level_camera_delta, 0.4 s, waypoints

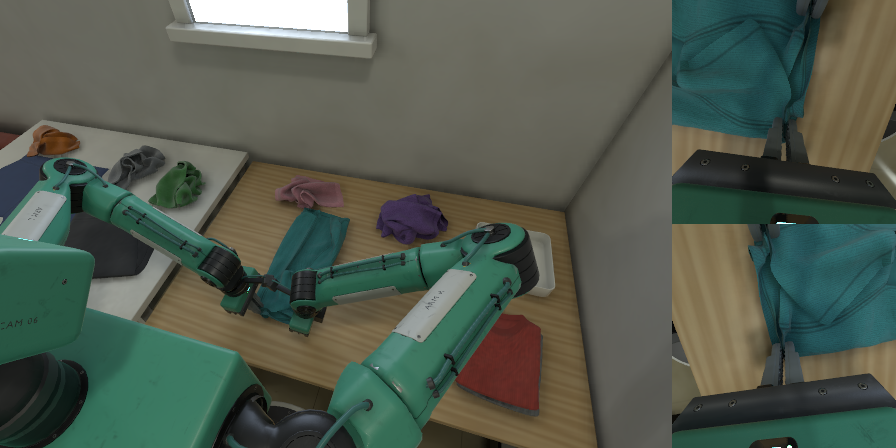R -123 855 385, -15 98 12, 29 -7 96, 4. L -255 855 429, 18 98 1, -29 7 -95, 7. Base. Camera 871, -4 77 64, 100 5 0

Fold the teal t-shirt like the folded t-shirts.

R499496490500500500496 L495496491500500500501 B500500500
